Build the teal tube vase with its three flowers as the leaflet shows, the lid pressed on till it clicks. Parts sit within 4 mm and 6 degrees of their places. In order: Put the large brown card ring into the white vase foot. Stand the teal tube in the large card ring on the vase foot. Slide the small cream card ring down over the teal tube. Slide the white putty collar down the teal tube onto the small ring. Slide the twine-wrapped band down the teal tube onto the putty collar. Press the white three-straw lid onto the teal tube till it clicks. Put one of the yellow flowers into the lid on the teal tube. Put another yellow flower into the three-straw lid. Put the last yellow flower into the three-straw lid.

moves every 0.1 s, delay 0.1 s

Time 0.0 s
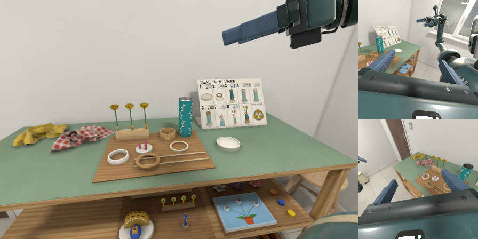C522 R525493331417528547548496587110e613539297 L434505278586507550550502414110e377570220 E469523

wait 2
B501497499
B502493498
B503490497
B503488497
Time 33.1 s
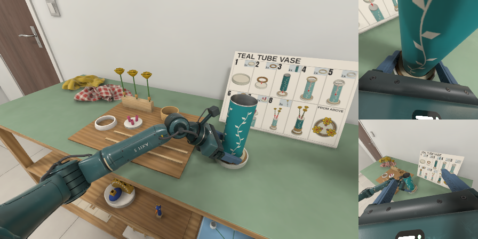C534 R594488283475528592596496528110e632534197 L546593343585551509509502400088e433584307 E514534

hold
hold
hold
hold
L493498499500500501500
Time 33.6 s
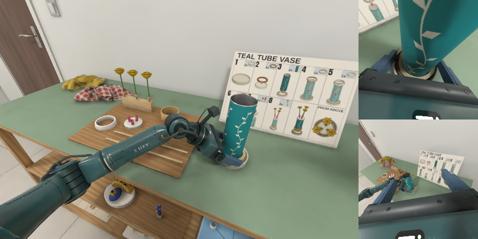C534 R594488283475528592596496528110e632534197 L546593343585551509509502400102e433584307 E514534

L484494498500500501503
L472488500500498500500
L462485502500497500500
L455486510500493500500
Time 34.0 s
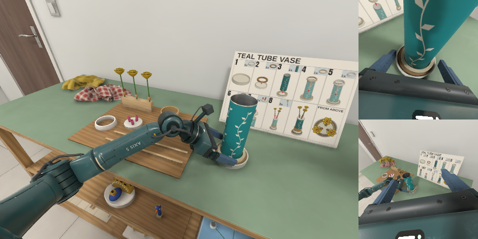C534 R594488283475528592596496528110e632534197 L537589343585552511511502401105e423582306 E514534

L451491519500488500500
L449495523499486500500
L448495523499486500500
L448495522500485500500
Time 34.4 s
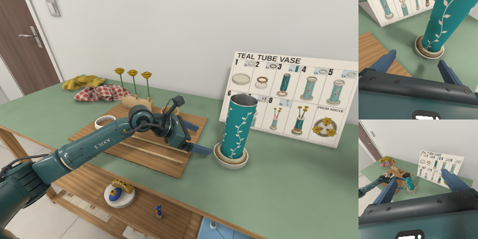C534 R594488283474528592596496528110e632534197 L516586351582552525528502404105e407578300 E514534

L447495523500484500500
L448496522500485500500
L446496521500485500500
L446497521499484500500
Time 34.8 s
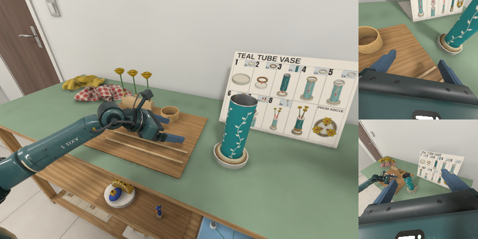C534 R594488283474528592596496528110e632534197 L493584361574552543549502413105e393572291 E514534

L445498521499484500500
L445498520500484500500
L444499520500484500500
L445500520500484501500
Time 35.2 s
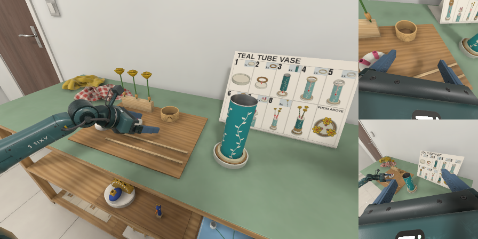C534 R594488283474528592596496528110e632534197 L469582370562552559569500427105e383564282 E514534

L444501519500484501500
L444503518500484500500
L445505518500484500500
L446505518500485500500
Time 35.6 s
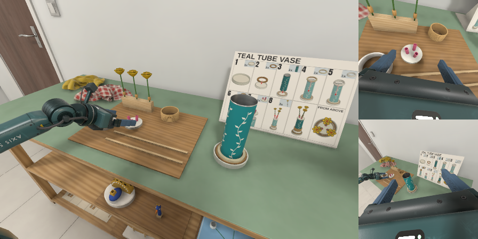C534 R594488283475528592596496528110e632534197 L445584378546553571584500446105e377556276 E514534

L450506516500486500500
L460506512500488501500
L473504508500492501500
L486502504500496500500
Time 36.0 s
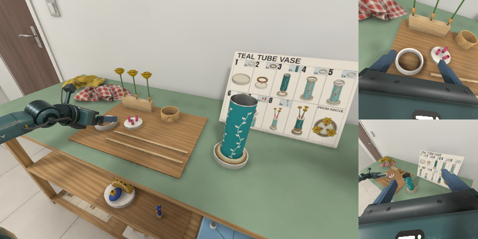C534 R594488283475528592596496528110e632534197 L425586385532553579593500463105e375553274 E514534

L495500502500498500500
hold
L501500500
hold
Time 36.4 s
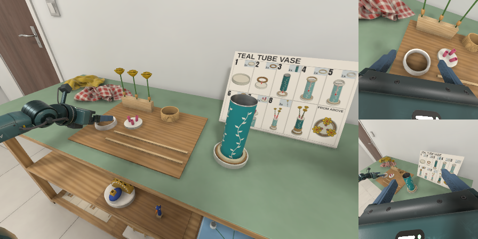C534 R594488283475528592596496528110e632534197 L423586386530553580594500465105e375553274 E514534

L503505504
L505510509
L507516511501500500500
L507518510
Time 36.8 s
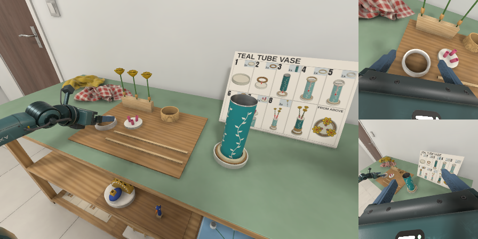C534 R594488283475528592596496528110e632534197 L425589388530553580594500465105e378559276 E514534

L504517506501501500500
L501515503
L500510500
hold
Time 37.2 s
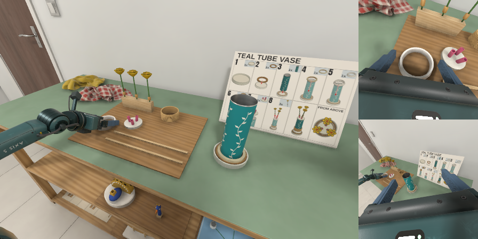C534 R594488283475528592596496528110e632534197 L426596390530552580593500464105e380563277 E514534

L500500500
L500500500500499500477
hold
L500500500500500500500
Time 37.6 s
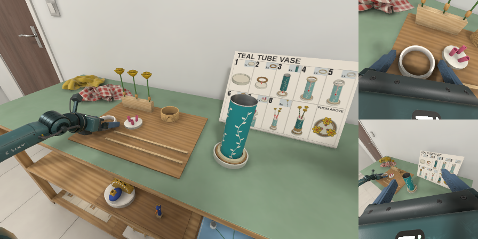C534 R594488283475528592596496528110e632534197 L426596390530552580594500465099e380563277 E514534

hold
hold
hold
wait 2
L501491500
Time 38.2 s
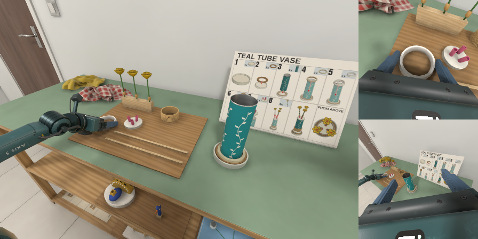C534 R594488283475528592596496528110e632534197 L426596390530551580594501465087e380563277 E514534

L504481499500501500500
L516470495500506500500
L529465490500511500500
L537464487500513500500
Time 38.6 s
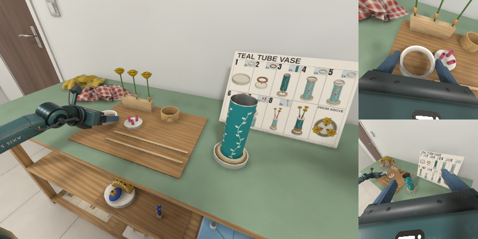C534 R594488283475528592596496528110e632534197 L433585388536552578590501457087e379560278 E514534

L541464486500514500500e503494509
L543465485499514499500
L544467485499513499500
L545469485500513500500
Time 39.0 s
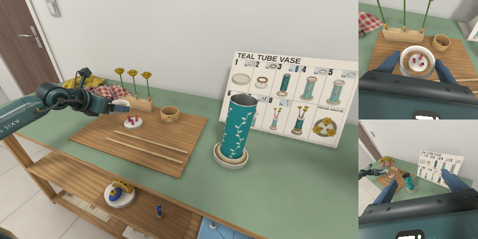C534 R594488283475528593596496528110e632534197 L451570381551552569580500440087e381559283 E514534

L546470484500513500500
L547472483500513500500
L547474483500513500500
L548475483500513500500
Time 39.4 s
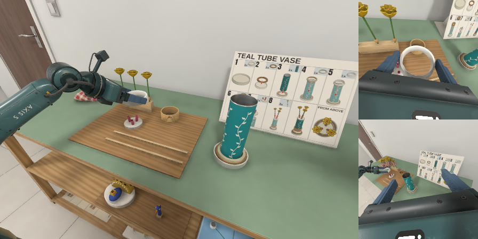C534 R594488283475528593596496528110e632534197 L471558374563552558567501426087e389561293 E514534

L549476482499513499500
L550478481499513499500
L549480481500513500500
L548482481500513500500
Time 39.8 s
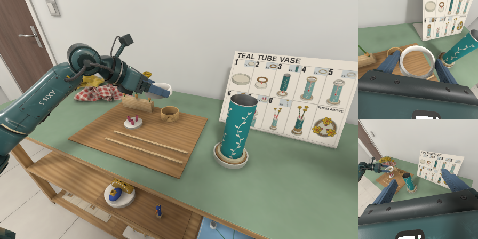C534 R594488283475528593596496528110e632534197 L492548365573553544551501414087e402561304 E514534

L550483480500513500500
L550486478500513500500
L550488478500513499500
L550490477500513499500
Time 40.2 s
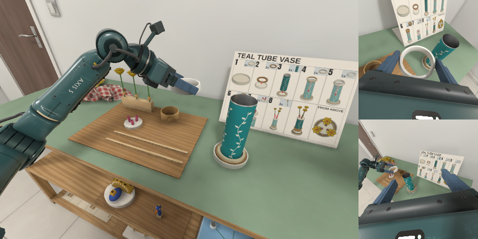C534 R594488283475528593596496528110e632534197 L514542356580553529533500406087e417559314 E514534

L550492476500513500500
L547495476500513500500
L543498477500512500500
L533499482500509500500
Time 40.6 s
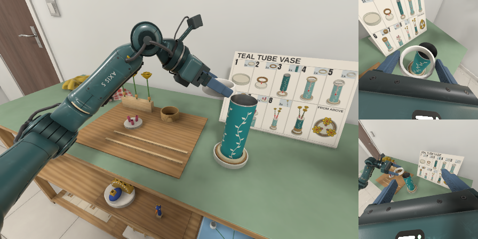C534 R594488283475528593596496528110e632534197 L534540345584553513515500401087e432557319 E514534

L521499488500506499500
L510500495
hold
hold
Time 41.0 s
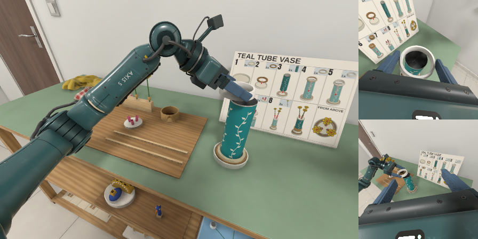C534 R594488283475528592596496528110e632534197 L540539342585553508509500400087e437557320 E514534

hold
L507504501
L515508502
L515510501501500499500
L510511501
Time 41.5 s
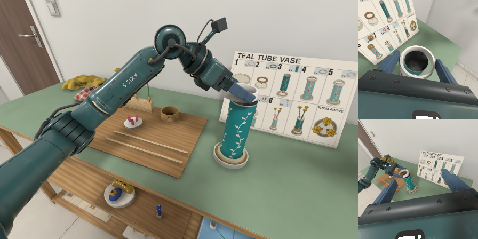C534 R594488283475528592596496528110e632534197 L544542343585552508509500400087e440558320 E514534

L505511500
L501510500
L500506500
hold
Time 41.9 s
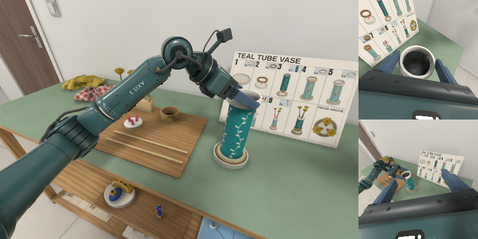C534 R594488283475528592596496528110e632534197 L546546343585552508509501400087e440560319 E514534

hold
hold
L500508500
L500519501
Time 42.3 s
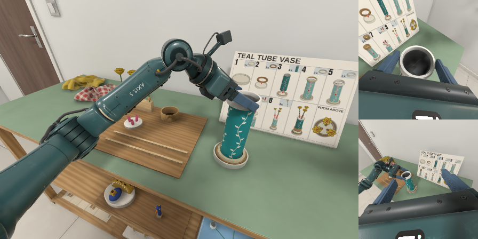C534 R594488283475528592596496528110e632534197 L546547343585552508509501400087e440561319 E514534

L500532501
L500542501
L500550501
L500552501
